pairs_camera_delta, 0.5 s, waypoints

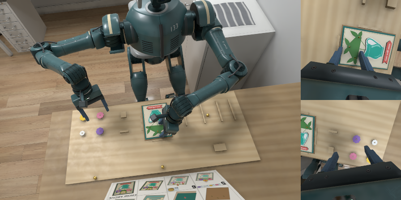R -228 56 847, 20 71 68, -87 44 -20, 80. L 50 127 876, -31 50 81, -5 -86 51, 51. Base. Camera 851, -5 -50 -86

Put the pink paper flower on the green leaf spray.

R: position x=-6 y=-10 z=+13 rotation rx=-0.2 ry=+0.4 rz=-0.2 grip=-36 | L: position x=-1 y=-24 z=-40 rotation rx=-0.1 ry=-0.4 rz=-0.9 grip=+1 | base forward=+0 left=+0 turn_left=+0.0
